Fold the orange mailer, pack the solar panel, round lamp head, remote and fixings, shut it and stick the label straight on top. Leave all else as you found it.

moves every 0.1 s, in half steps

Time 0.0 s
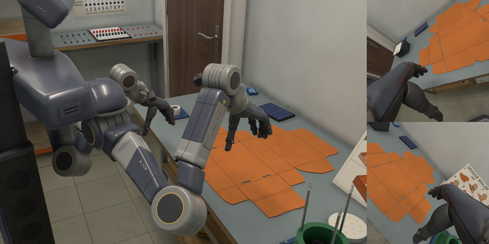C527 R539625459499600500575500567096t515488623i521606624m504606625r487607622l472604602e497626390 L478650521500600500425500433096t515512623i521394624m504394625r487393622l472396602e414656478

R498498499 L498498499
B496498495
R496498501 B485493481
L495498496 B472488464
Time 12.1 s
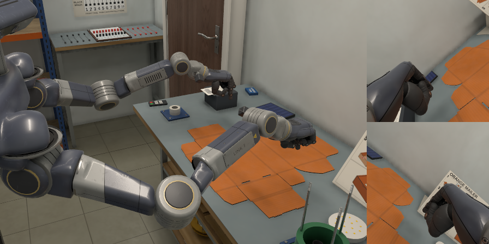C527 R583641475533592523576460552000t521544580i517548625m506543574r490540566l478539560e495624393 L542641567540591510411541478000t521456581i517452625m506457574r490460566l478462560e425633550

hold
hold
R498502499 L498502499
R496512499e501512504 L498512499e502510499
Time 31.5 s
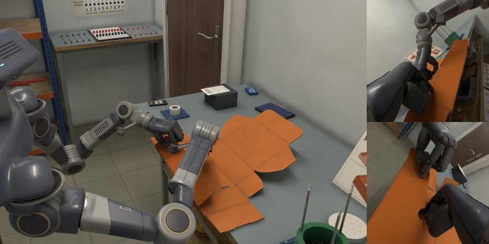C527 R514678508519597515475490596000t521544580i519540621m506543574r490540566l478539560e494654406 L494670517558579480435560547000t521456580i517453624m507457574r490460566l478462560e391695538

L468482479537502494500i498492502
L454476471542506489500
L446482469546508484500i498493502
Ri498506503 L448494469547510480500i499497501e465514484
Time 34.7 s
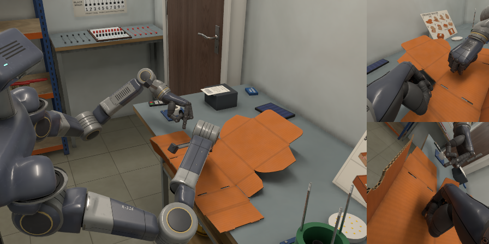C527 R514679509518597514475490596000t521544580i519538620m506543574r490540566l478539560e494654406 L502663546516584448403522505000t521456580i517452625m507457574r490460566l478462560e404670558

L597536525482486512500
L578522503489490509500e553466490
Ri498506503 L555506480495492505500
L528492460507494496500
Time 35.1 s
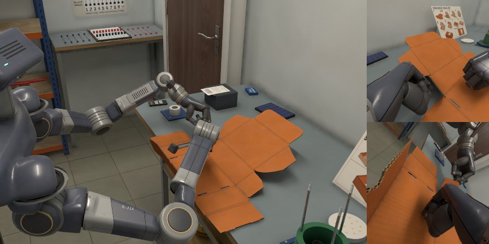C527 R514679509518597514475490596000t521544580i519538619m506543574r490540566l478539560e494654406 L517666545515580442401517497000t521456580i517452625m507457574r490460566l478462560e416663556

Ri498505503 L507486446519494491500
L502490440522494489500
L510498441520496489500
L519510445516496488500
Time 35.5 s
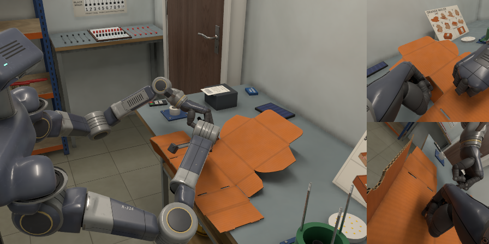C527 R514678509518597515475490596000t521544580i519538620m506543574r490540566l478539560e494654406 L519664533524586456403525497000t521456580i517452624m507457574r490460566l478462560e415667554

L526520451513498489500
L529526462511498491500
Ri498506503 L530530473510496492500e507510489
L526532482510496494500
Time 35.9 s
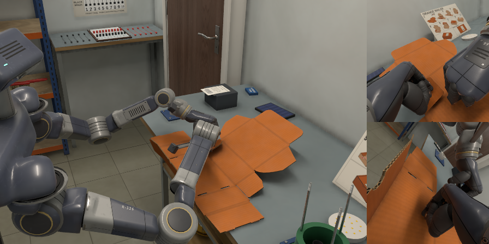C527 R514678509518597515475490596000t521544580i519538620m506543574r490540566l478539560e494654406 L525670526531588464405532497000t521456580i517453624m507457574r490460566l478462560e416671551

Ri498507503 L520530489508498494500
L512520493
Ri497508503 L502504501
L487474517495502505500
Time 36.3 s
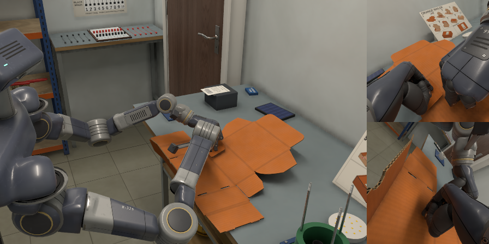C527 R514678509518597515475490596000t521544580i519538620m506543574r490540566l478539560e494654406 L527673525532588466406534497000t521456580i517453624m507457574r490460566l478462560e416672550

L470446533492504508500
L454434533497508503500i500499500
L440436523507512498500
L426440513516518494500
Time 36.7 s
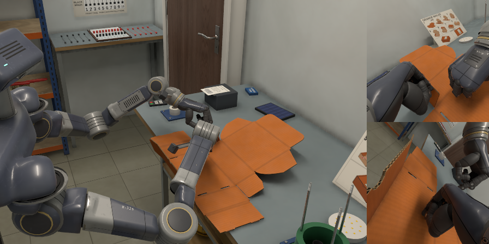C527 R514678509518597515475490596000t521544580i519539620m506543574r490540566l478539560e494654406 L515659532529589465406533504000t521456580i517452624m507457574r490460566l478462560e413667555

L414446505524520490500i500501500e455490529
L405458499525520484500i500503499e440508523
Ri498507503 L396476492522520479500i500501500e431530510
L389496488517518476500i500499500e419558492
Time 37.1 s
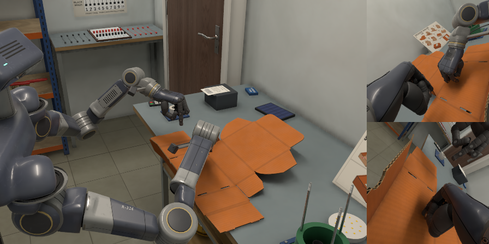C527 R514678509518597515475490596000t521544580i519539620m506543574r490540566l478539560e494654406 L493651532538589476413543524000t521456580i517453624m507457574r490460566l478462560e401670559

Ri498506503 L384512483513516475500e412576474
L387522479511516474500e412586451
L396530480509514474500e416590427
Ri498506503 L414546481505512472500i500498501
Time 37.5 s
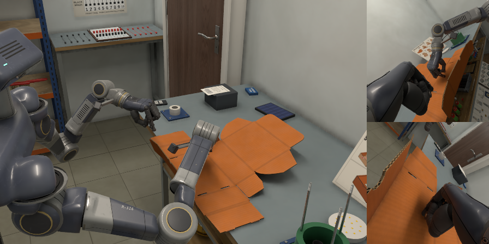C527 R514678509518597514475490596000t521544580i519538620m506543574r490540566l478539560e494654406 L470656529554581479427558536000t521456580i518454624m507457574r490460566l478462560e381688549

L436554483503510474500
L466536489502506484500
hold
Ri498505503
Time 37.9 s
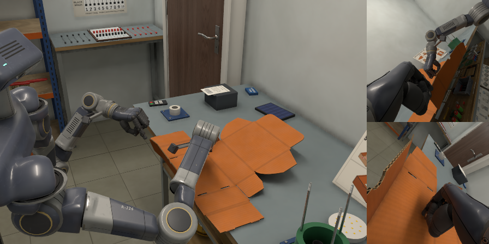C527 R514678509518597515475490596000t521544580i519539620m506543574r490540566l478539560e494654407 L464662527561576478435565540000t521456580i518452625m507457574r490460566l478462560e374700532

hold
L501504498
Ri499505502 L506518500
L512532501
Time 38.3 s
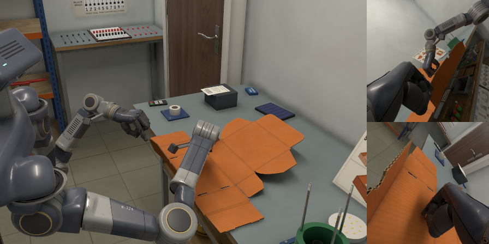C527 R514678509518597515475490596000t521543580i519538620m506543574r490540566l478539560e494654406 L465665527561576478434564540000t521456580i518452625m507457574r490460566l478462560e374701531

Ri498506502 L514538502
Ri497509503 L518536503
Ri497511504 L532514513499502502500
L546494523499504502500
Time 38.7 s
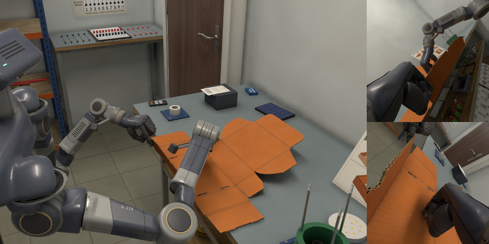C527 R514678509518597514475490596000t521544580i519539620m506543574r490540566l478539560e494654407 L470670529560576476434564540000t521456580i518453624m507457574r490460566l478462560e375702528

L557488520499508502500
L562488509499508504500i499499500e533462563
Ri497509504 L560490494499508504500
Ri497508504 L558494479499510504500
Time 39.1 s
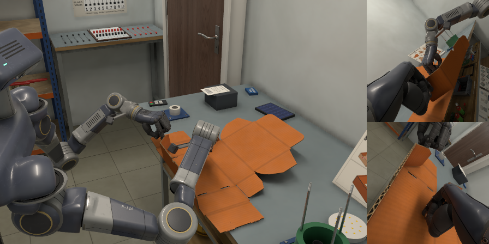C527 R514679509518597514475490596000t521544580i519539620m506543574r490540566l478539560e494654406 L483668530556578472435562544000t521456580i518455624m507457574r490460566l478462560e382694542

L551498466498512506500i499498501
Ri498507503 L543502456498512506500i499497501
Ri498507503 L533508449497514510500i499497501
Ri498506503 L522512444496518514500i499496501
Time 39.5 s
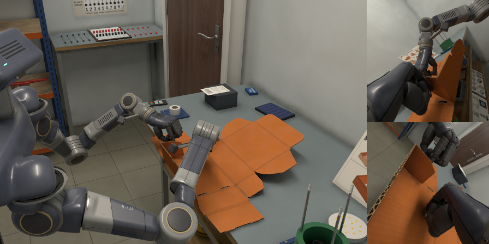C527 R514679509518597514475490596000t521544580i519539619m506543574r490540566l478539560e494654406 L492669520547581465436558550000t521456580i517453624m507457574r490460566l478462560e392690546

L507512446497518512500i499496501
Ri498505503 L493510450497516512500e511492505
L483510458499514512500
L480510466499512510500i499500500
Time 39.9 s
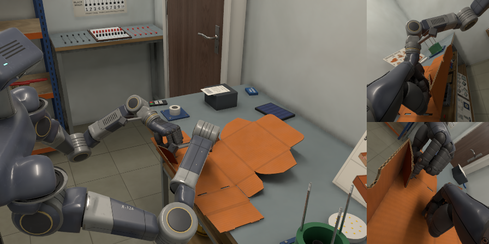C527 R514678509518597514475490596000t521544580i519538620m506543574r490540566l478539560e494654406 L489671509534584458438554557000t521456580i517451625m507457574r490460566l478462560e395687547

L487506478
L497500497i500501500
L509482529500492494500i500501500
L513464559499484487500i499500500
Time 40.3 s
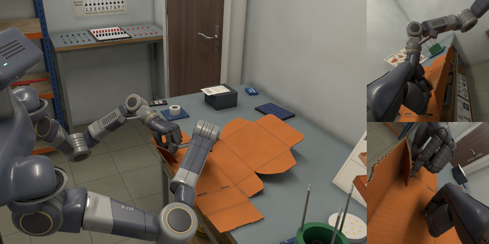C527 R514678509518597515475490596000t521544580i519538620m506543574r490540566l478539560e494654406 L489669512537583459437555555000t521456580i517451625m507457574r490460566l478462560e395687547

L494454575494480484500i500501500
L469452576486478484500
L441462573479478480500i500501500e441536473
L425480571476478475500e432552446
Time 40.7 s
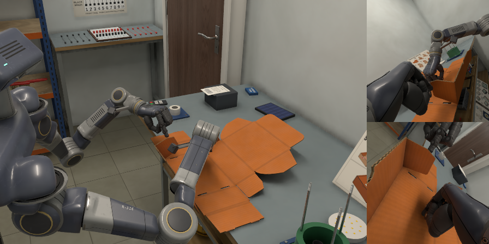C527 R514678509518597515475490596000t521544580i519538620m506543574r490540566l478539560e494654406 L481660529556571457439570537000t521456580i517452625m507457574r490460566l478462560e387691545

L419516563475476468500e434572399
L417550554475476462500
Ri498506503 L423572547479474457500
L433584542482472453500
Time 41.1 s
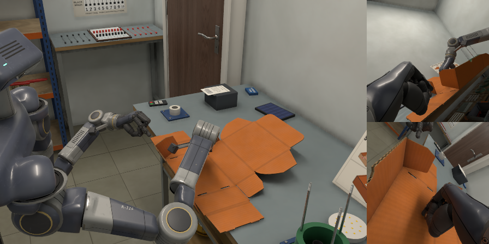C527 R514678509518597515475490596000t521544580i519538620m506543574r490540566l478539560e494654407 L464670542582542461459591512000t521456580i517453624m507457574r490460566l478462560e376706516

L455586529488468453500
Ri498506503 L481580518494464455500
Ri498507503 L505566512497468464500
L522552510499474475500
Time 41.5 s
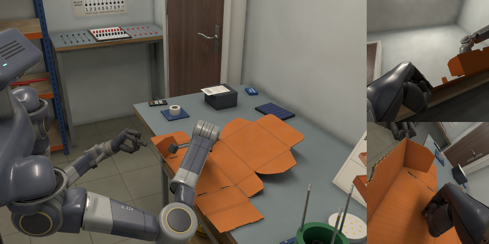C527 R514678509518597515475490596000t521544580i519538620m506543574r490540566l478539560e494654407 L462684547598512483488599500000t521456580i517453624m507457574r490460566l478462560e377709492

L536534514500484485500
Ri498507503 L542514520500494494500
L533488517
L516464511
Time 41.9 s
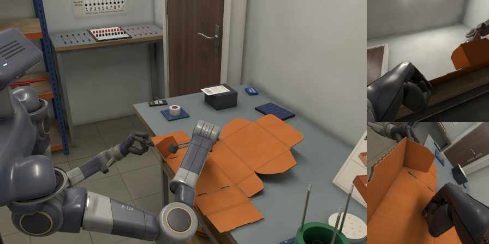C527 R514678509518597515475490596000t521544580i519538620m506543574r490540566l478539560e494654407 L469685551599507487493600500000t521456580i517453624m507457574r490460566l478462560e376709497

L508440502501508504500
L507420496500516508500
L512414487498528514500
L515416477499538518500e495486594
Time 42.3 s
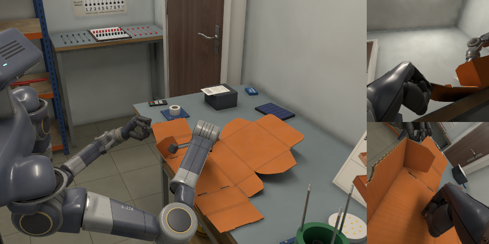C527 R514678509518597515475490596000t521544580i519539620m506543574r490540566l478539560e494654407 L471668548594515471485599501000t521456580i517454624m507457574r490460566l478462560e376708506

L521422468502542521500i500497501
L525430463504542524500
L527438454505540526500i499496501
L531448448509538527500
